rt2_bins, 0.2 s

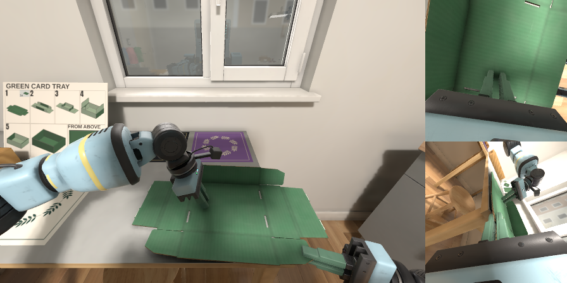R 416 -204 788, 34 94 -8, 23 0 97, 4. L 548 24 797, -2 -35 -94, -100 6 -1, 14. Base. Head 0 31. Camera 248 0 1175, 85 0 -52, 0 -100 0

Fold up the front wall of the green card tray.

0 129 128 131 131 157 128 250 128 128 128 128 128 128 224 128 128 128 128 128
